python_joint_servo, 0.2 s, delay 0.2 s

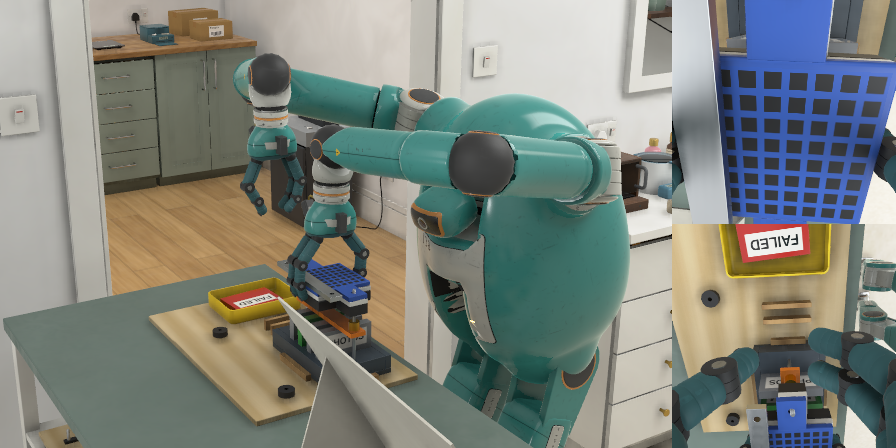R joints 99 60 -60 107 106 -103 -108, 415 -145 240, -1 0 -100, -100 1 1, 30, tips 0 -24 145, 12 23 146, -12 23 146. L joints 108 45 -82 106 100 -84 81, 413 41 150, 5 2 -100, -100 3 -5, 95, tips 0 58 146, 12 -54 147, -12 -54 146. Torso joints 477. Base. Camera 1219 1401 797, -49 -81 -32, -86 52 0
right.servo_j([1.733, 1.046, -1.043, 1.862, 1.853, -1.794, -1.885])
right.gripper.move(0.030)
right.move_thumb(0.000, -0.024, 0.145)
right.move_index(0.012, 0.023, 0.146)
right.move_middle(-0.012, 0.023, 0.146)
left.servo_j([1.886, 0.789, -1.426, 1.854, 1.750, -1.458, 1.418])
left.gripper.move(0.095)
left.move_thumb(0.000, 0.058, 0.146)
left.move_index(0.012, -0.054, 0.147)
left.move_middle(-0.012, -0.054, 0.146)
torso.move(0.477)
base.move(0.000, 0.000, 0.000)

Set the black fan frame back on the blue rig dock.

right.servo_j([1.733, 1.046, -1.043, 1.863, 1.853, -1.794, -1.884])
right.move_thumb(0.000, -0.025, 0.145)
left.servo_j([1.872, 0.786, -1.434, 1.860, 1.732, -1.447, 1.422])
left.gripper.move(0.081)
left.move_thumb(0.000, 0.046, 0.147)
left.move_index(0.012, -0.044, 0.147)
left.move_middle(-0.012, -0.044, 0.147)
